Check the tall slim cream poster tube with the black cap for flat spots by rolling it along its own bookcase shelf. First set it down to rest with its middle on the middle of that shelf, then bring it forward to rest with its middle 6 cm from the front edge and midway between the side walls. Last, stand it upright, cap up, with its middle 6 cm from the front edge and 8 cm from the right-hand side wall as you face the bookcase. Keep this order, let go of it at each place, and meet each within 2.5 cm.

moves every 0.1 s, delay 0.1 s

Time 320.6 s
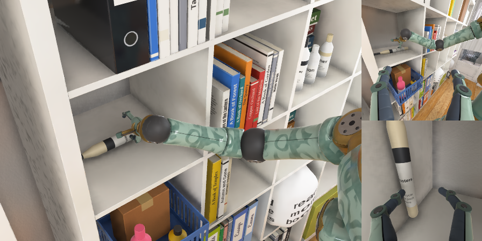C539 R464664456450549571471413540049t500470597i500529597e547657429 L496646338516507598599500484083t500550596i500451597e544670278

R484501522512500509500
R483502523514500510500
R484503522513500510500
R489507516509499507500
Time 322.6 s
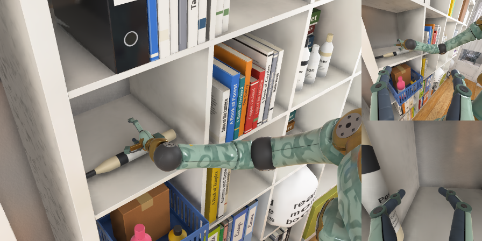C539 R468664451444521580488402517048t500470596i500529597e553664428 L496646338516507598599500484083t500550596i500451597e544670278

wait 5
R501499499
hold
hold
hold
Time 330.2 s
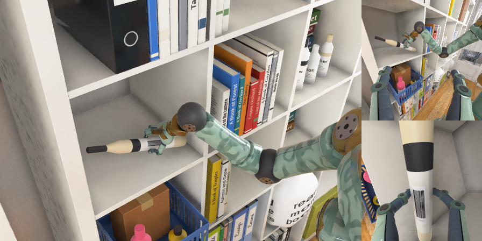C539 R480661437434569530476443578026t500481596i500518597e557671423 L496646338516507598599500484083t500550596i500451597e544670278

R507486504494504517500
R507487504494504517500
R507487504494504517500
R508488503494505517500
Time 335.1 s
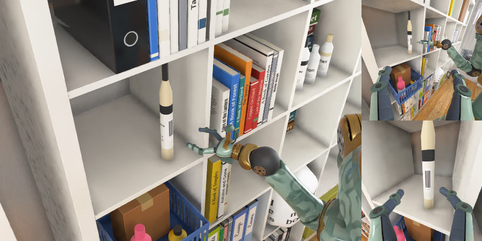C539 R510652428412501548548500588052t500468597i500531597e596687386 L496646337516507598599500484083t500550596i500451597e544670278

hold
hold
hold
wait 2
R501499502
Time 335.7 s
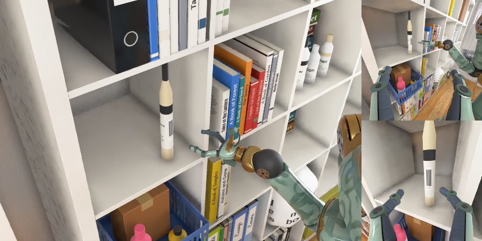C539 R511652428412501548548500588052t500468597i500531597e596687385 L496646337516507598599500484083t500550596i500451597e544670278

hold
hold
hold
R502500500
hold
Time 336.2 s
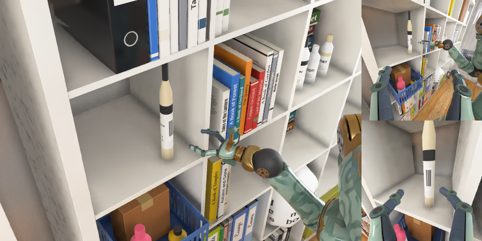C539 R511652428412501548548500588052t500468597i500531597e596687386 L496646337516507598599500484083t500550596i500451597e544670278

hold
hold
hold
hold
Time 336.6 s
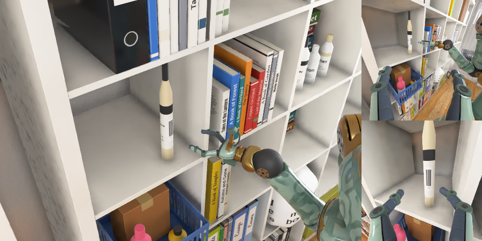C539 R511652428412501548548500588052t500468597i500531597e596687386 L496646337516507598599500484083t500550596i500451597e544670278

hold
hold
hold
hold
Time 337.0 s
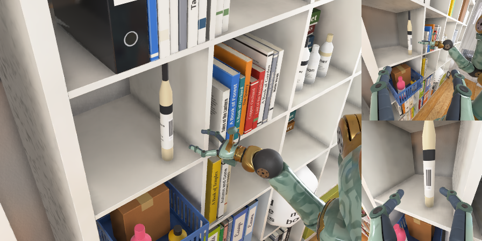C539 R511652428412501548548500588052t500468597i500531597e596687386 L496646337516507598599500484083t500550596i500451597e544670278

done
